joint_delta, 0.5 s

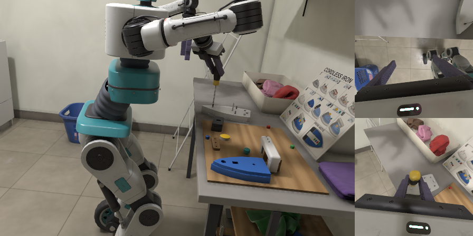R joints 108 21 -97 131 -121 67 -99, 398 68 197, 53 44 -73, 65 -76 0, 33. L joints 109 85 -83 129 -71 109 -133, 300 356 211, 0 0 -100, 0 -100 0, 128. Torso joints 303. Base. Camera 24 -1151 451, 16 92 -36, 99 -14 10

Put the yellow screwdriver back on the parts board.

R511509513494533490470490 B500500500
